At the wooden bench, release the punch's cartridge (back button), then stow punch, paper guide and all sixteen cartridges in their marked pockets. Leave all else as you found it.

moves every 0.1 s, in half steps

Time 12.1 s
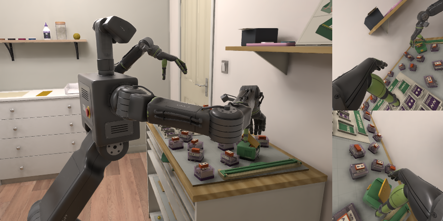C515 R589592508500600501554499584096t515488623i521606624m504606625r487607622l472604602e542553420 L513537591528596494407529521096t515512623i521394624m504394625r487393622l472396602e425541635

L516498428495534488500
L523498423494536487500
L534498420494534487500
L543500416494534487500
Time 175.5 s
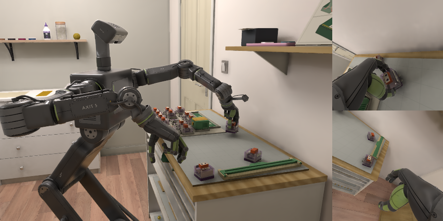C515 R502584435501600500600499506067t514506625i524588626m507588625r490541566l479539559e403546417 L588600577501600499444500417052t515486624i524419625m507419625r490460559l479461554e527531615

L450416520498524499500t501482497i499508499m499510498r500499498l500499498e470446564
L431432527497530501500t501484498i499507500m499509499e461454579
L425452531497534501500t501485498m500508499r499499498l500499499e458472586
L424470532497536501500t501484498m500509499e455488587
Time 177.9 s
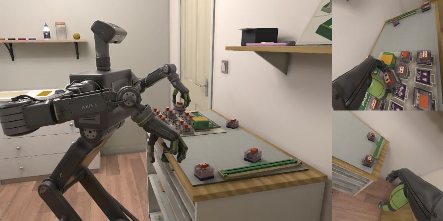C515 R501583435501600500600499506067t514506625i524588626m507588625r490541566l479539559e404546417 L521584621490599498420493559053t515487624i524419626m506419626r490457556l478458551e453568676

L481498542500538504500e489518496
L482498543501538503500e493510496
L486500545501538503500e496502500
L489502544501538503500e502500501
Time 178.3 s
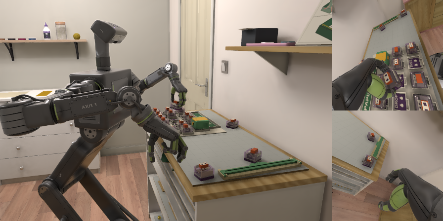C515 R501583435501600500600499506067t514506625i524588626m507588625r490541566l479539559e404545417 L516584631488599501439492579053t515487624i524419626m506419626r490457556l478458551e450571676

L490506545501538503500e504498500
L493512544502538504500e503496502
L496528544502536504500e501490503
L497542542502534504500e492482507
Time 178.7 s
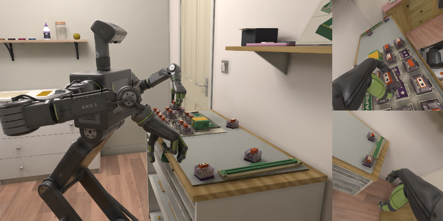C515 R501583435501600500600499506067t514506625i524588626m507588625r490541566l479539559e404545417 L515588641486599505463490593053t515487624i524419626m506419626r490457556l478458551e451570676

L498554531502526501500
L500558521502518501500
L500548512500510500500
L500532504
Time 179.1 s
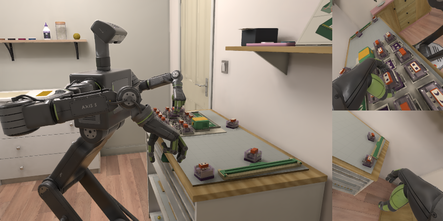C515 R501583435501600500600499506067t514506625i524588626m507588625r490541566l479539559e404546417 L514600646486599508478489597053t515487624i524419626m506419626r490457556l478458551e449568676

L501514498501500498500
hold
hold
L500498500
hold
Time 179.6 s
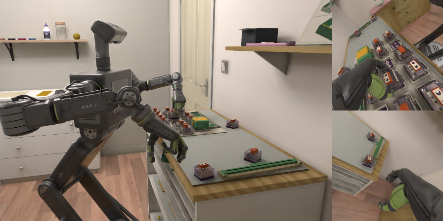C515 R501583435501600500600499506067t514506625i524588626m507588625r490541566l479539559e404546417 L515602646487599508478489597053t515487624i524419626m506419626r490457556l478458551e448569676

L498506499
L499512497500502500500
L503510495
L506506494499500497500
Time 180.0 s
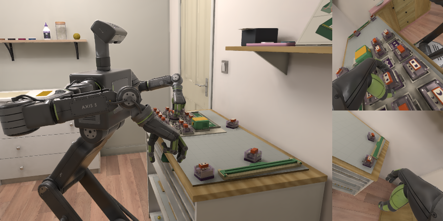C515 R501583435501600500600499506067t514506625i524588626m507588625r490541566l479539559e404546417 L515604646487599508478489597053t515487624i524419626m506419626r490457556l478458551e448569676

L501506498497500494500
L496508502494500490500e480524491
L491508504491500483500
L490510506489498480500
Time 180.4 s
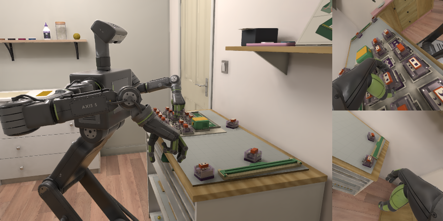C515 R501583435501600500600499506067t514506625i524588626m507588625r490541566l479539559e404545417 L515606646495600504478495597053t515487624i524419626m506419626r490457556l478458551e444573675

L493506505492498486500
L497500501496500495500
R501500498
hold
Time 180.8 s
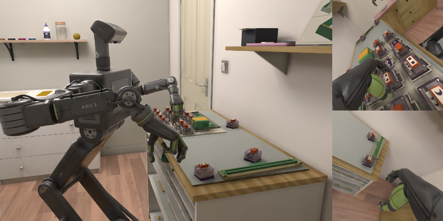C515 R501583435501600500600499506067t514506625i524588626m507588625r490541566l479539559e404545417 L514607646501600500477501597053t515487624i524419626m506419626r490457556l478458551e440576673

hold
hold
L501498498
L502500497
hold
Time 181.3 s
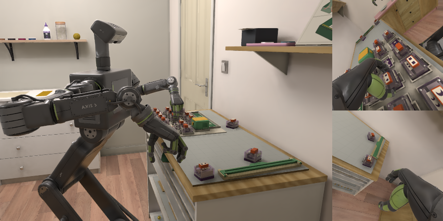C515 R501583435501600500600499506067t514506625i524588626m507588625r490541566l479539559e404545417 L514608646501600500477500597053t515487624i524419625m506419626r490457556l478458551e440576673

hold
hold
L499500497t501490499i500505500m500506499
Lt499500500i500501500m500501500
Lt500502500i500498500m500498500
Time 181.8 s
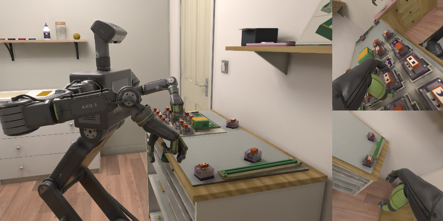C515 R501583435501600500600499506067t514506625i524588626m507588625r490541566l479539559e404545417 L514608646501600500477500597054t515488624i524419626m507419626r490457556l478458551e440576673

L500494500t500503500i500495500m500495500
L503480499t501506500i500493500m500493500r500501502l500501501
L505464496i500496500m500495500r500503503l501503503
L516452479500498500500t500503500m500498500r500502506l501502505e526490508
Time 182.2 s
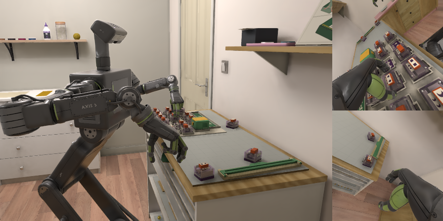C515 R501583435501600500600499506067t514506625i524588626m507588625r490541566l479539559e404545417 L514605646501600500477500597065t515493624i524413626m507413626r490458557l478459551e441575674

L534448462500496500500r500501504e541480512
L551454439500492500500t500499500r500500503l500500502e559472513
L562468425500490500500r500500502l500500502
L568480417500490500500r500500502
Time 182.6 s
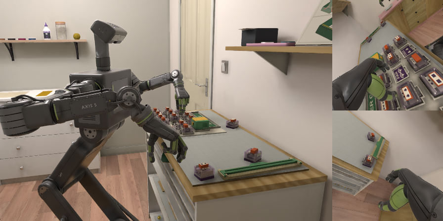C515 R501583435501600500600499506067t514506625i524588626m507588625r490541566l479539559e404546417 L524595634500600500472500596067t515494624i524412626m507412626r490460562l478461556e452569676

L568488414500490500500r500500502l500500502
L565492415498490499500r500500502
L563496414498490499500r500500502l501500502
L562498411499490497500
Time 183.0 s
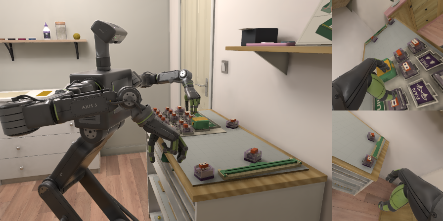C515 R501583435501600500600499506067t514506625i524588626m507588625r490541566l479539559e404546417 L536593618500600500466500594067t515494624i524412626m507412626r490460565l478461558e469554677

L561500410499490497500
L561500410498488499500e588436467
L559500409498488499500e589450457
L557500408498490499500
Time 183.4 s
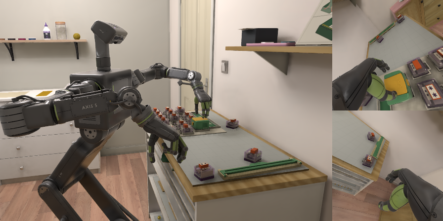C515 R501584435501600500600499506067t514506625i524588626m507588625r490541566l479539559e404546417 L551593596500600500458500591067t515494624i524412626m507412626r490460566l479461559e489540670

L557498408499490497500
L555498407499488497500
L551500407500488500500
L550500404498490499500
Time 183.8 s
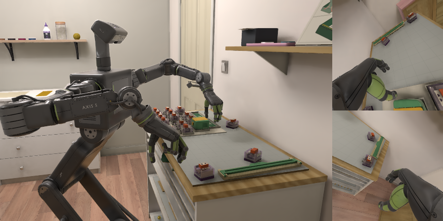C515 R501584435501600500600499506067t514506625i524588626m507588625r490541566l479539559e404546417 L562593576499600500451500587067t515494624i524412626m507412626r490460566l479461559e506532656

L550498404499490497500e565470415
L549498406499488497500
L547496405499488497500
L544498403498488499500
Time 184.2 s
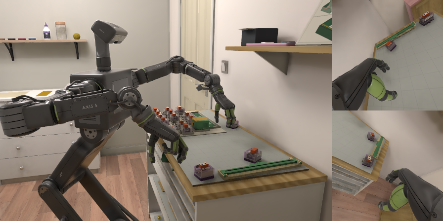C515 R501584435501600500600499506067t514506625i524588626m507588625r490541566l479539559e404546417 L573593555500600500444500583067t515494624i524412626m507412626r490460566l479461559e519527636

L541498404501490498500e542492399
L541498404501490498500e536494394
L540498403499488497500e528500394
L538498402498488499500e522512393
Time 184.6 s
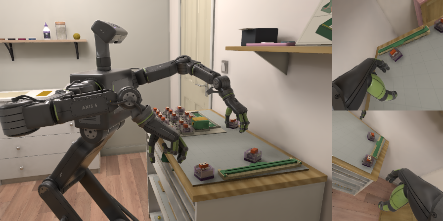C515 R501584435501600500600499506067t514506625i524588626m507588625r490541566l479539559e403545417 L582593533500600500438500578067t515494624i524412626m507412626r490460566l479461559e527527614

L536500401498490499500e515518389
L533504402499490497500
L531506402499488497500
L525512415501490498500
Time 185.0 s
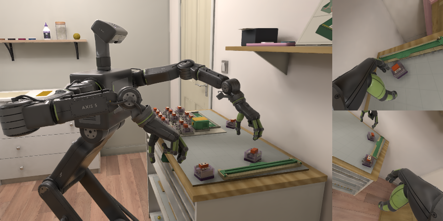C515 R501584435501600500600499506067t514506625i524588626m507588625r490541566l479539559e403545417 L589594512500600500432500573067t515494624i524412626m507412626r490460566l479461559e528532590

L521516431501492498500
L513520457
L505518480498498499500
L500510496498498499500
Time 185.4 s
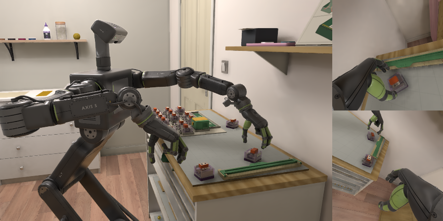C515 R501584434501600500600499506067t514506625i524588626m507588625r490541566l479539559e403545417 L592598500500600500429500570067t515494624i524412626m507412626r490460566l479461559e526540575

L499502502
hold
hold
hold
hold
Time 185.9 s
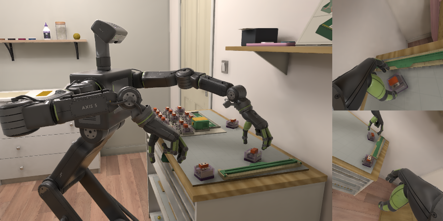C515 R501584435501600500600499506067t514506625i524588626m507588625r490541566l479539559e403545417 L593598500500600500429500570067t515494624i524412626m507412626r490460566l479461559e526540574

hold
L497496505
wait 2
L498498503
hold
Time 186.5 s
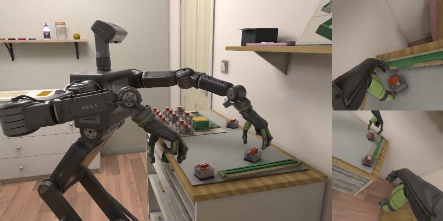C515 R501584435501600500600499506067t514506625i524588626m507588625r490541566l479539559e403545417 L593598501500600500429500570067t515494624i524412626m507412626r490460566l479461559e526540575

L498504503
L495516504
L495530504
L495536504
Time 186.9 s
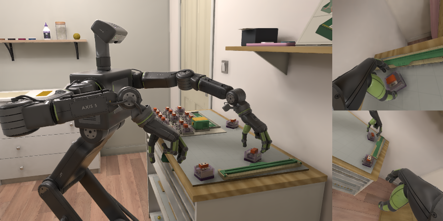C515 R501584435501600500600499506067t514506625i524588626m507588625r490541566l479539559e403545417 L592603501500600500429500570067t515494624i524412626m507412626r490460566l479461559e526542575

L498534503
L498526503
L496514502
L496504502
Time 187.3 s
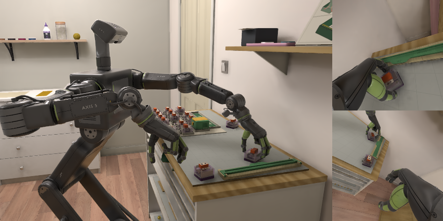C515 R501584435501600500600499506067t514506625i524588626m507588625r490541566l479539559e403545417 L592608501500600500429500570067t515494624i524412626m507412626r490460566l479461559e526545575

hold
hold
hold
Lt500488500i500511500m500512500
L498496503500502500500
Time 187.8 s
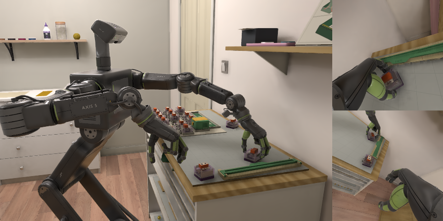C515 R501584435501600500600499506067t514506625i524588626m507588625r490541566l479539559e403545417 L592608501500600500429500570054t515488625i524419626m507419626r490460566l479461559e526546575

L498496503500504500500t500495500i500506500m500507500
L498498503498504499500t500493499i499501499m500502499r500500499l500500499
L498498503498504499500t501479496i499507498m499508497r500500497l500500498
Lt503467491i499514497m499514495l500500497
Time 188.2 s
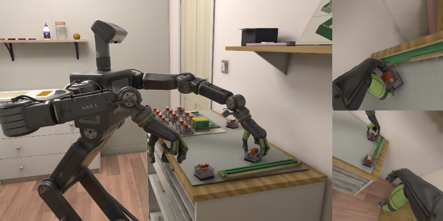C515 R501584435501600500600499506067t514506625i524588626m507588625r490541566l479539559e403545417 L592609501500600499431501572048t515484624i523421625m506421625r490460565l479461558e526546575

L499494502500504500500t503468491i499516497m499516495r500500497
L497490501t502467491i499519497m500519495r500500497l501499497
Re502502501 L495476504500504500500t502469491i499518497m500518495r500500497e500482500
L491458508500504500500t502471493i499516498m500516496r500500497l501499498
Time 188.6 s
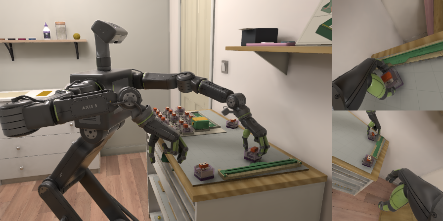C515 R501584435501600500600499506067t514506625i524588626m507588625r490541566l479539559e403545417 L592606501500600500433501574046t515483624i524422625m507422625r490460560l479460555e526545575

L475438520498510499500t501475494i499512498m499513497r500500497l500500498
L455426534497516501500t501479496i499510499m499511498l500500498
L438432552497524501500t501482497i499509499m499510498r500499498l500499498
L423450562497532501500t501484497i499508499m500509498
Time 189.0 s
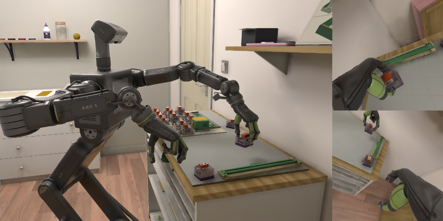C515 R501584435501600500600499506067t514506625i524588626m507588625r490541566l479539559e403546417 L582593509500600498444502583047t515484624i524422625m506422625r491459558l479459552e529533590

L417468568497536501500t501486498l500499499e499470603
L415478571499538502500t501485498r499499499
L417488572498540503500t501481497i499509499m499510498l500499499
L423494574496540502500t502479496i499510499m499511497r499499499
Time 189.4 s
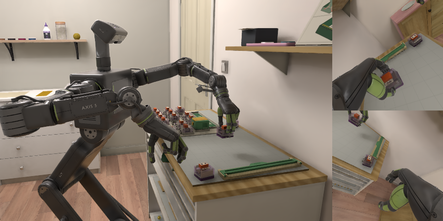C515 R501584435501600500600499506067t514506625i524588626m507588625r490541566l479539559e403546417 L565589523499600497469503595047t515484624i524422625m506422625r490458556l478458551e527529613

L426498577498538503500r500498499e482518589
L428498577498538503500e479516578
L430498578498540503500
L435500578498540503500t501479496
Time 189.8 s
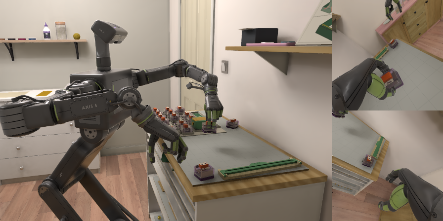C515 R501584435501600500600499506067t514506625i524588626m507588625r490541566l479539559e403546417 L552589537498600496493504600047t515484624i524422625m506423625r490457556l478458551e523533631

L439500578498538503500
L443500580498538503500
L447498580498540503500
L449498581500540504500e468514548
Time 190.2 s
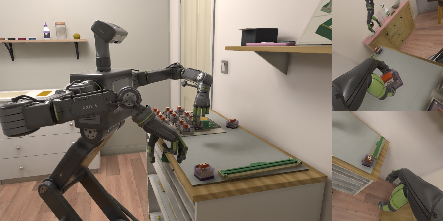C515 R501584435501600500600499506067t514506625i524588626m507588625r490541566l479539559e403546417 L539589554495600495521506598047t515484624i524422625m506423625r490457556l478458551e516539645

L453498582500538504500e469510542
L455498583500540504500e467510541
L459500585500540504500e467510537
L463500585500538504500e470512531
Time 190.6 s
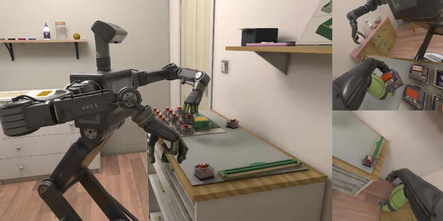C515 R501584435501600500600499506067t514506625i524588626m507588625r490541566l479539559e404546417 L529589573491600497550507586047t515484624i524422625m506423625r490457556l478458551e509541654

L467498585500538504500e472510528
L470498584501540503500e471502527
L475500585501540503500
L476500586500538504500
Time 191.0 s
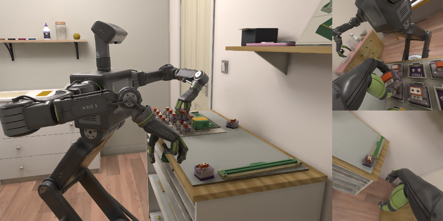C515 R501584435501600500600499506067t514506625i524588626m507588625r490541566l479539559e404546417 L524589589490599499570508571047t515484624i524422625m506423625r490457556l478458551e502542661

L480498588501538505500
L482498589502540504500
L486498589502540504500
L491500589502538504500
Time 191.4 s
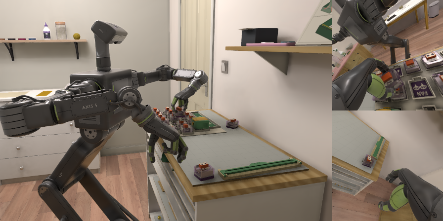C515 R501583435501600500600499506067t514506625i524588626m507588625r490541566l479539559e404546417 L520589609487599504588510546047t515484624i524422625m506423625r490457556l478458551e497544665

L494508587502536504500
L496520579502534504500
L497540561501526503500
L499554538502518501500
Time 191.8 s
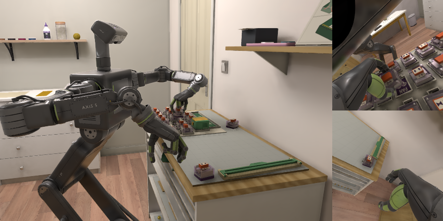C515 R501583435501600500600499506067t514506625i524588626m507588625r490541566l479539559e404546417 L519596624487599507596511526047t515484624i524422625m506423625r490457556l478458551e493546667

L500548521e501504498
L500532507e505500499
L499516502e502500501
L497504501500502500500
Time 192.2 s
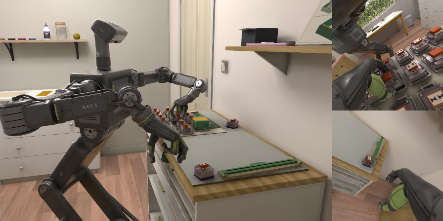C515 R501584435501600500600499506067t514506625i524588626m507588625r490541566l479539559e404545417 L520602626487599508596511524047t515484624i524422625m506423625r490457556l478458551e493546667

hold
hold
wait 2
L499498497
hold
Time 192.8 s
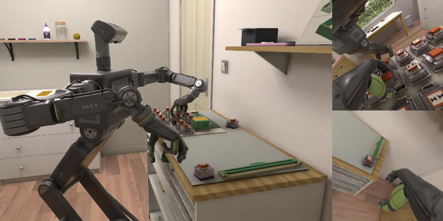C515 R501583435501600500600499506067t514506625i524588626m507588625r490541566l479539559e404545417 L520602626487599508597511523047t515484624i524422625m506423625r490457556l478458551e494546667

L499498497
hold
hold
hold
L497502501t501480496i499509499m500510498
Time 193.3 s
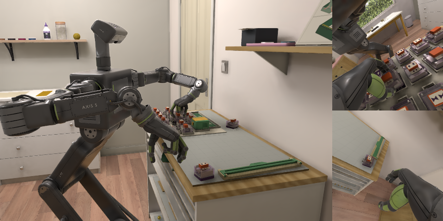C515 R501583435501600500600499506067t514506625i524588626m507588625r490541566l479539559e404545417 L520602625487599508597511523047t515484624i524422625m506423625r490457556l478458551e494546667

L497506501
L498508499500502500500
L500506500
L504504498
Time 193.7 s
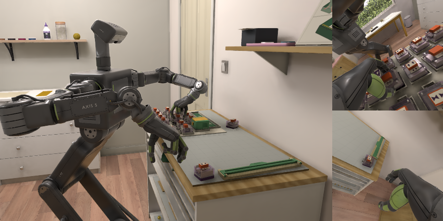C515 R501583435501600500600499506067t514506625i524588626m507588625r490541566l479539559e404545417 L520604625487599508597511522047t515484624i523422626m506422625r490457556l478458551e494547667

L505504496499500497500
L501506498497500494500
L495508501494500490500
L490510506489500482500
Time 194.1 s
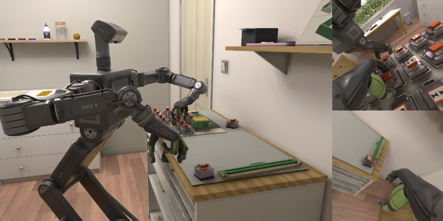C515 R501583435501600500600499506067t514506625i524588626m507588625r490541566l479539559e404545417 L520606625491599506597508522047t515484624i523422626m506422626r490457556l478458551e493547667

L489510507487500479500
L491504504490500485500
hold
hold
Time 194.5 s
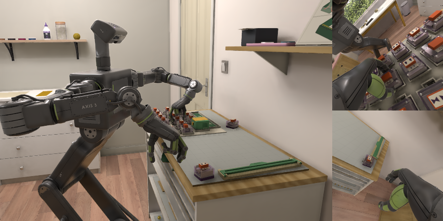C515 R501583435501600500600499506067t514506625i524588626m507588625r490541566l479539559e404545417 L519607626501600500598499522047t515484624i523422626m506422626r490457556l478458551e487547671

hold
L500500500t500490499i500505500m500505499
L499502502t499500500i500501500m500501500
L497500501t500502500i500498500m500498500
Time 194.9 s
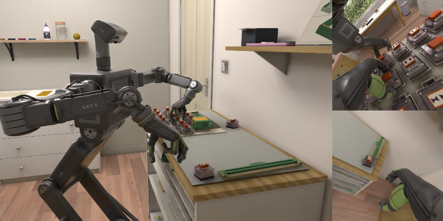C515 R501583435501600500600499506067t514506625i524588626m507588625r490541566l479539559e404545417 L519608626501600500598499522048t515485624i524422626m507422626r490457556l478458551e487547671

L498494499t500503500i500496500m500496500
L501482494500498500500t500506500i500493500m500493500r500501502l500501501
L502468485502494501500t500505500i500496500m500495500r500504504l501503503
L503458458503486502500t500503500r500501505l500501504
